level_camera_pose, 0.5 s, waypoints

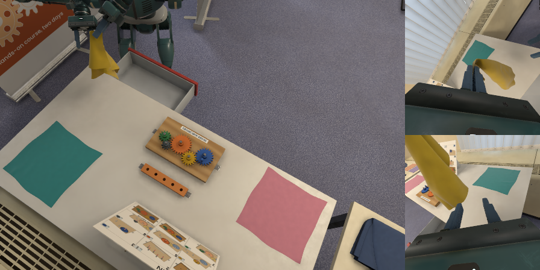R -468 888 847, 11 43 -90, -99 1 -11, 46. L -342 711 732, -64 55 -53, 3 71 71, 3. Base. Camera 1955, 5 90 43, 100 -6 0
R383722462511543410401501489046 L415678433436555447503571571003 B500500500

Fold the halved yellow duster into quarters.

R376726461537540416408502461048 L415680437428555458515571569005
